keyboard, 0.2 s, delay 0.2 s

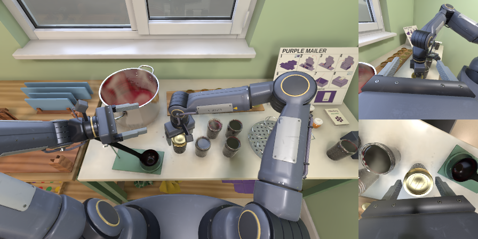R 2 655 367, 0 100 0, -90 0 -44, 86. L -130 450 327, 92 15 36, 36 -1 -93, 95. Base. Head 0 54. Camera 756, 0 81 58, 100 0 0

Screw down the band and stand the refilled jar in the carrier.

R> x22
